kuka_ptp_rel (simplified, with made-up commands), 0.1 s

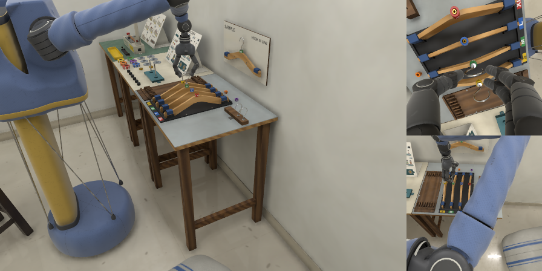R joints 111 25 -114 107 -71 16 10, 719 -72 996, -5 -1 -100, -94 35 4, 45, tips 0 -35 177, 15 34 179, -15 33 178. Torso joints 711. Base. Camera 152 -1672 1651, 32 78 -54, 91 -40 -4

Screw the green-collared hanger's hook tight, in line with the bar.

PTP_REL {A1 0.86, A2 0.24, A3 0.09, A4 0.83, A5 0.25, A6 -0.26, A7 -1.88}
GRIP(45.8)
SET_middle({middle_x 0.0, middle_y 0.7, middle_z 1.1})
